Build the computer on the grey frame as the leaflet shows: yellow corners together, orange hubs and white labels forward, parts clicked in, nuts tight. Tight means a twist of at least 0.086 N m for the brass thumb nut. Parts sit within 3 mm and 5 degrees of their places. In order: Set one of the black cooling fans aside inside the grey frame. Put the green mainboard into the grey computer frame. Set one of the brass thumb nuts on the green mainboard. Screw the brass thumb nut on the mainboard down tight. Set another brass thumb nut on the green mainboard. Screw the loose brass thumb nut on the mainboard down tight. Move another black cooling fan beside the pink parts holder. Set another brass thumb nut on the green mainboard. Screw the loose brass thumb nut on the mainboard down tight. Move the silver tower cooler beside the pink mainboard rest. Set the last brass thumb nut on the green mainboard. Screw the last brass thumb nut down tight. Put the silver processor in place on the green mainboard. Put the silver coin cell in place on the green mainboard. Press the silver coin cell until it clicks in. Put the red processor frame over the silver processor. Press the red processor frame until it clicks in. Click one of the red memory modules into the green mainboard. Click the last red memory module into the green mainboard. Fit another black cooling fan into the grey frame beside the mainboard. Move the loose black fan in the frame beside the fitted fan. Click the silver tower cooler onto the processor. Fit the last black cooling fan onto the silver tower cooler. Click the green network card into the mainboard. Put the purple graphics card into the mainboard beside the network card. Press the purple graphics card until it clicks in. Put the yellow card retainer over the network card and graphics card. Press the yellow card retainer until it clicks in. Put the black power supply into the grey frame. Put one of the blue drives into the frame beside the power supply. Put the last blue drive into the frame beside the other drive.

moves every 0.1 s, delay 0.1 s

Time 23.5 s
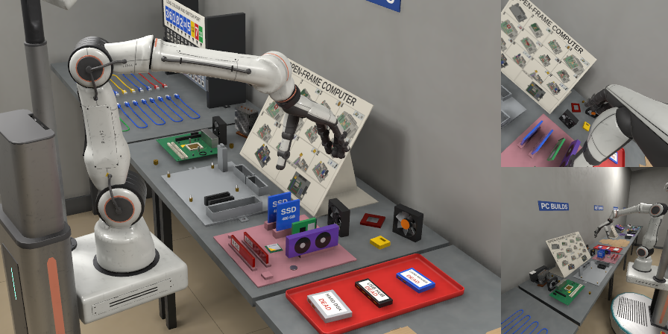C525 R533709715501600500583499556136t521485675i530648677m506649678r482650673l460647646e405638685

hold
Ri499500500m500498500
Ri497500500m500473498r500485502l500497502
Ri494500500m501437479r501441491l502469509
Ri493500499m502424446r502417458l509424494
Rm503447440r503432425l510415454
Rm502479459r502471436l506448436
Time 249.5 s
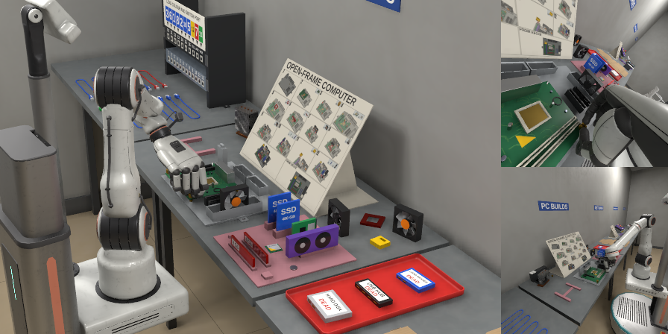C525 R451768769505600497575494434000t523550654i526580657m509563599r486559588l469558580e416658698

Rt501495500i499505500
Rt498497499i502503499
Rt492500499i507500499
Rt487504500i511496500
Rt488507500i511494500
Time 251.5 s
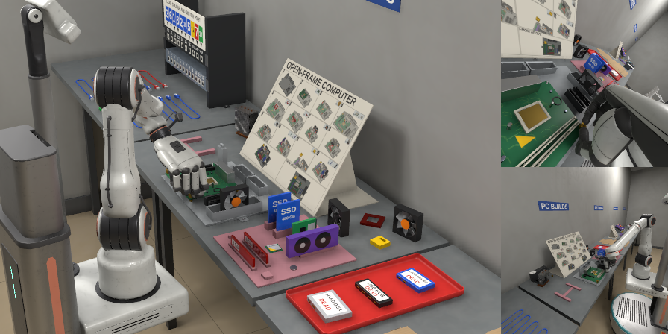C525 R451768769505600497575494434000t524550654i527580656m509563599r486559588l469558580e416658698

Rt500495500i500505500
Rt494498500i505502500
Rt489503500i510498500
Rt487506500i512494500
Rt492507499i508494499
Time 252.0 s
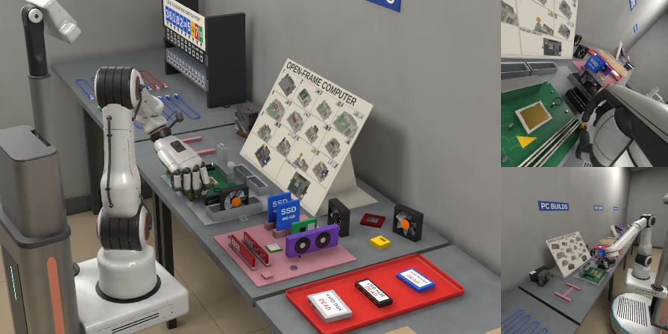C525 R451768770505600497575494434006t518546654i531585657m509563599r486559588l469558580e416658698

Rt499508499i501493498
Rt505510498i495491497
Rt508510497i493489496
Rt508506498i495493497
Rt509506497
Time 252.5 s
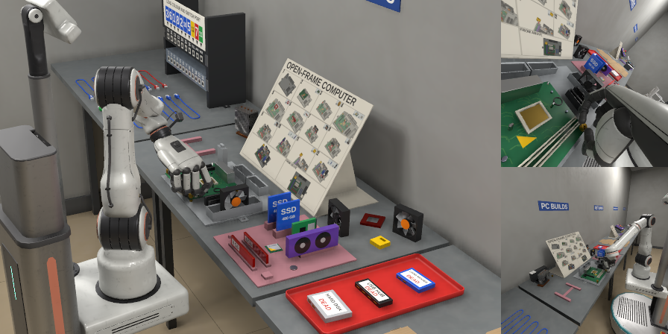C525 R451768770505600497575494434000t512555654i536576656m509563599r486559588l469558580e416658698

Ri496493496
Rt509507496i496493495
Rt510507496i496493495
Ri496493495
Rt509508496
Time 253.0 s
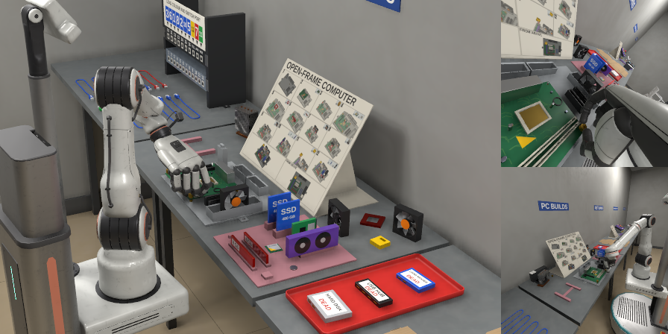C525 R451767770505600497575494434000t516552655i533578657m509563599r486559588l469558580e416658698

Rt509509495i497492495
Ri498492495
Rt502499500i499502500
Rt500496500i501505500
Rt499496500i501505500
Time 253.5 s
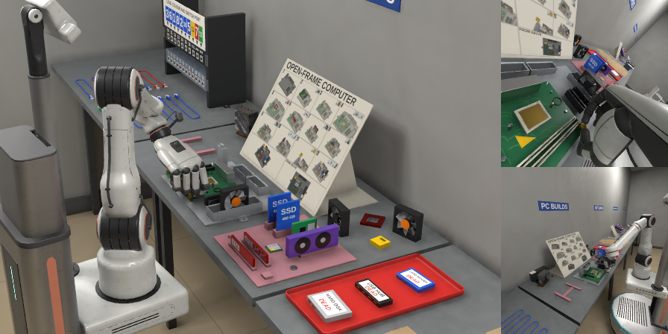C525 R451768769505600497575494434000t520550654i528580656m509563599r486559588l469558580e416658698

Rt497498500i503502500
Rt493501500i506499500
Rt491504500i508496500
Rt493505500i507495500
Rt498506499i502494499
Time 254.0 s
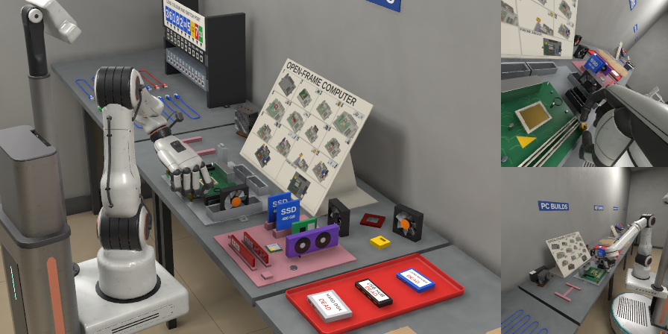C525 R451768770505600497575494434003t513548655i536582656m509563599r486559588l469558580e416658698

Rt504508498i497492497
Rt508511497i493490496
Rt509507498
hold
Ri497493496
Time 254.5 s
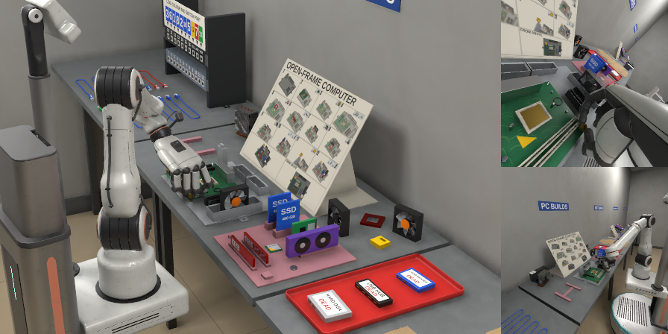C525 R451768770505600497575494434000t512555654i535576656m509563599r486559588l469558580e416658698

Rt508507497
hold
Rt508507497
Ri496493496
hold
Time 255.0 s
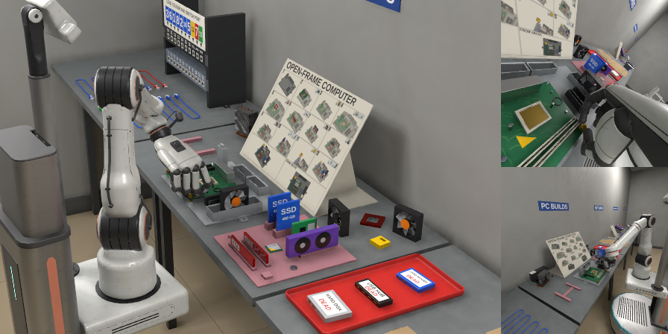C525 R451767770505600497575494434000t514554655i535577656m509563599r486559588l469558580e416658698

hold
Rt506510496i497491495
Rt503506497i499495497
Rt499499499i503501499
Rt497497499i504503499
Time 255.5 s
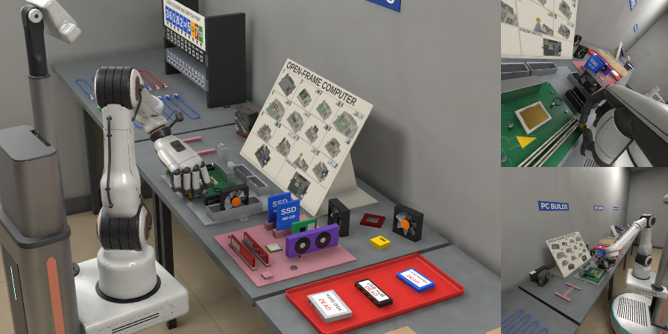C525 R451767770505600497575494434000t514553655i534578657m509563599r486559588l469558580e416658698

Rt499495500i501505500
Rt504495500i496505500
Rt509495500i492505500
Rt510497500i491503500
Rt498501500i501500500
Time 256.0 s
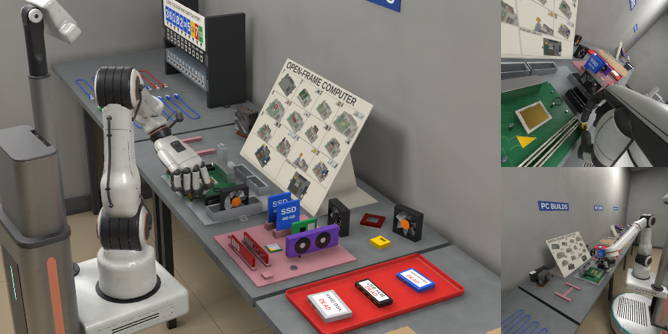C525 R451768770505600497575494434006t519546654i530585656m509563599r486559588l469558580e416658698

Rt500501500i500501500m500499504r500500503l501498503
Rt503500500i497502500m499499507r500498505l501498504
Rt506502500i494500500r500498505l501498504
Rt504506500i497496500
hold
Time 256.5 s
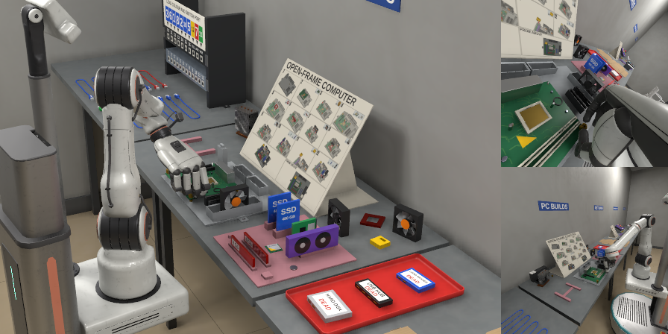C525 R451768770505600497575494434005t523547654i525586656m509562605r486557593l470555584e416658698

Rt501499500i501495500
Ri501495500
Rt501502499i500499499
Rt501507497i500497497m500500497r500501497l500501498
Rt501510496i501494496m500500495r500500496l501500496
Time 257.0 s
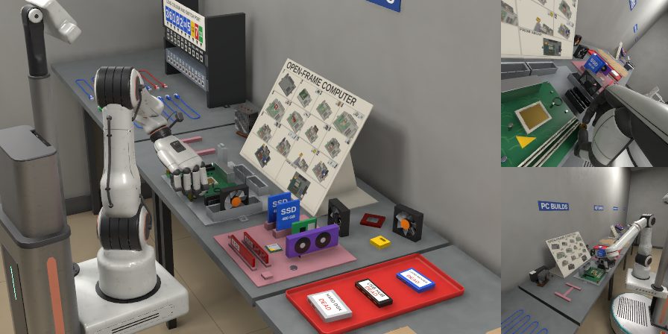C525 R451768770505600497575494434003t524548655i526582656m508562605r486557594l470555584e416658698

Rt501510496r500500496l501501496
Ri501493497m500500495r500500496l501501496
Rm500500496r500500496l501501496
Rm500500496r499500496
Rm500500496r499501496l500501497
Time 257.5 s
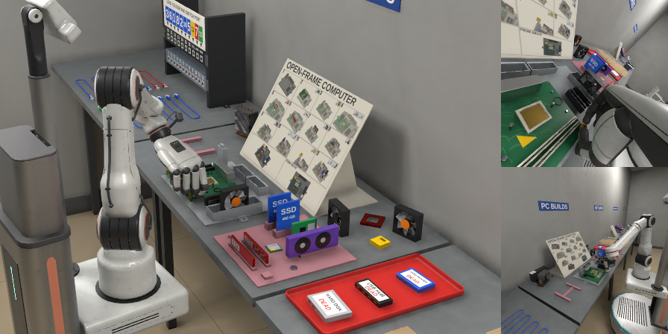C525 R451768770505600497575494434000t524550654i526581656m509562597r487557587l470557578e416658698

Rm500500496r500501496l500501497
Rm500500496r500501496l500501497
Rm500501496r500501497l500501497
hold
Rm500502498r499502499l500501499
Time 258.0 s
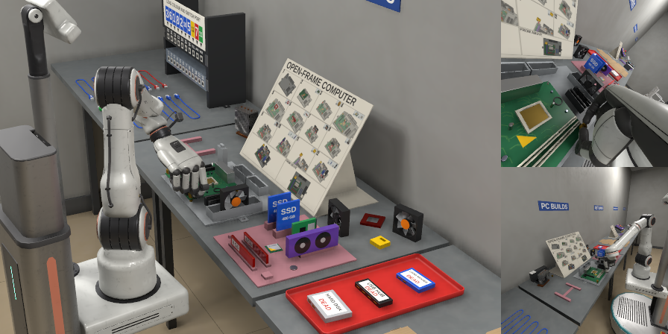C525 R451768770505600497575494434001t524550654i526581656m509563591r486558581l469558573e416658698

hold
hold
Rm500500499r500502499
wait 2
Rt501507497m500500501r500499501l500500501
Rt500498500i500502500m500500503r500499503l500499502
Rt499495500i501505500m500500504r500499504l501499503
Rt495497500i504504500m500500504l501499503
Rt491501500i509500500m500500503r500499503
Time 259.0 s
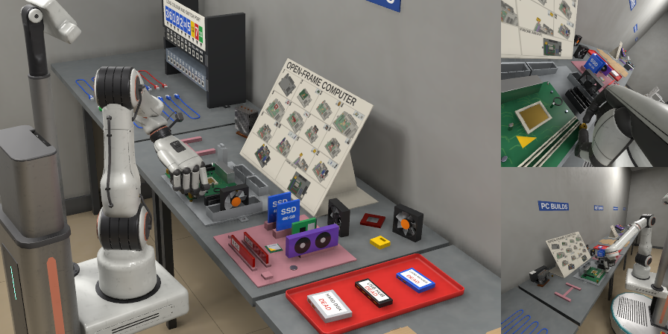C525 R451768770505600497575494434006t523546654i527584656m509564592r486560583l469558575e416658698

Rt488505500i511495500m500499503l500500502
Rt491506500i509494500r500499502
Rt497507499i503493499m500500502r500500502l501500502
Rt504509498i496492497m500500502
Rt508511497i493490496
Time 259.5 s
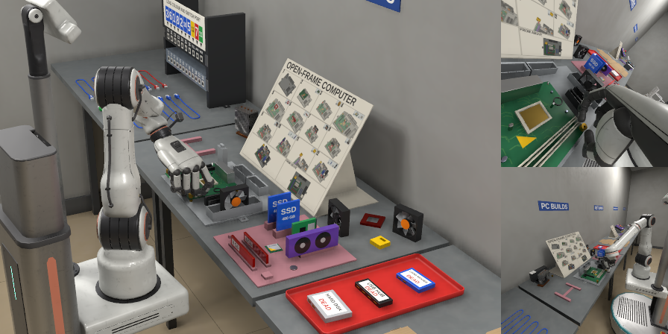C525 R451768770505600497575494434000t511554654i539578655m509563596r486559587l469558578e416658698

Rt509507499r500500501
Rt509506498i496493497m500500501l500500501
Rt509506497i496493496
Rt510506496i495494495
Rt511506496
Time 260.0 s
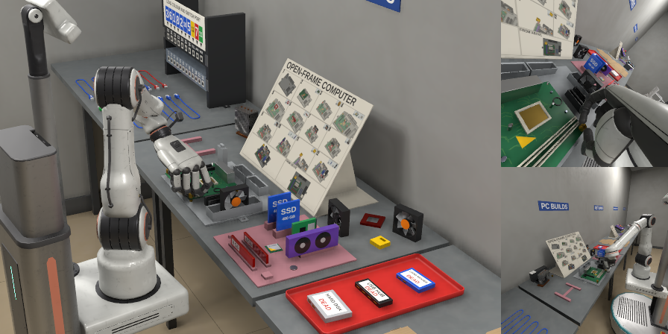C525 R451767770505600497575494434000t513554655i535577656m509563598r486559588l469558579e416658698

Rt511507496i495493495r500500501
Rt510509495i496492495
Rt509509495i497492495
Rt508510495m500500501
Rt504499500i499502500
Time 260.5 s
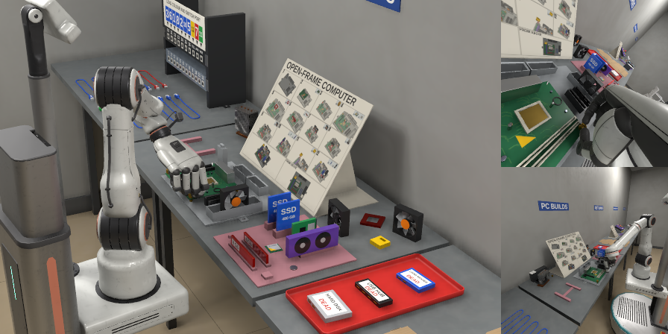C525 R451768769505600497575494434000t522551654i527580656m509563598r486559589l469558579e416658698

Rt503496500i499504500
Rt502495500i499506500
Rt498497500i501504500
Rt492500500i507501500
Rt487504500i511496500
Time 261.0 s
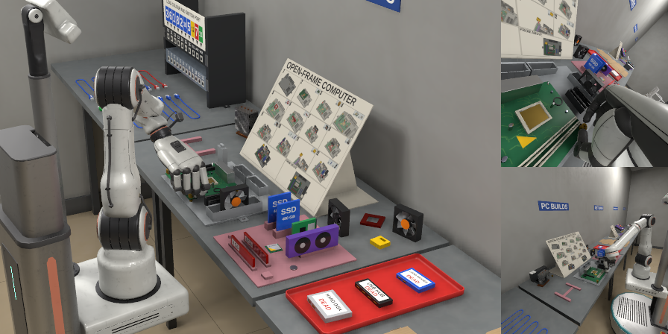C525 R451768770505600497575494434007t523546655i527586656m509563599r486559589l469558579e416658698

Rt487506500i511494500
Rt493507499i506494499
Rt501508498i499492498
Rt507510497i494490496
Rt509510497i494490496
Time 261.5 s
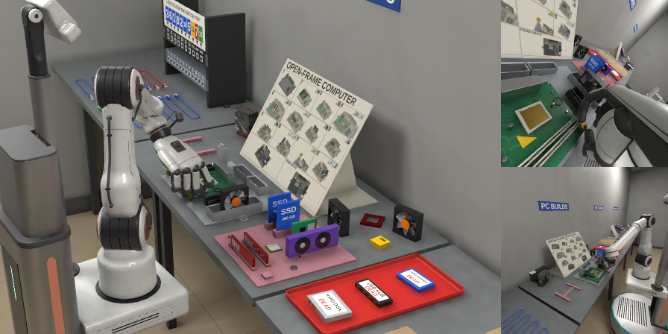C525 R451768770505600497575494434000t511555653i537576654m509563599r486559589l469558579e416658698

Rt509506498i496493497
hold
Rt510506497i495494496
Rt511506496i494494495
Rt512507496i494494495
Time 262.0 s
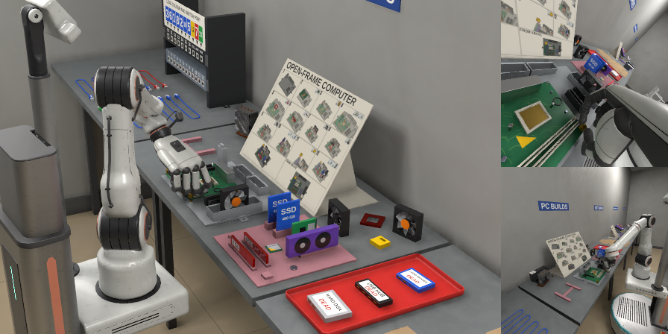C525 R451767770505600497575494434000t513554655i534577656m509563599r486559589l469558579e416658698

Rt511508495i495493495
Rt510509495
Rt510510495i498492496
Ri500492496
Rt505498499i499503500
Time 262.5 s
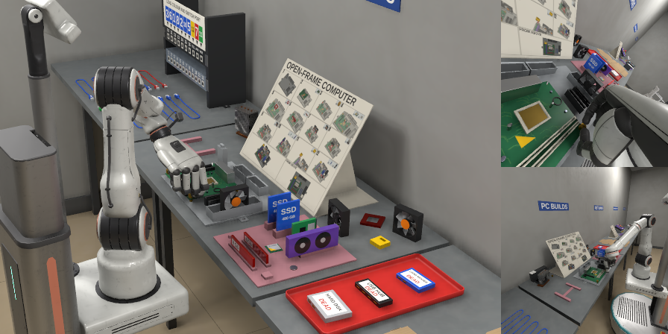C525 R451767769505600497575494434000t521550655i526580655m509563599r486559589l469558579e416658698

Rt503495499i499506500
Rt501495499
Rt495498500i504503500
Rt489502500i510498500
Rt487506500i512495500
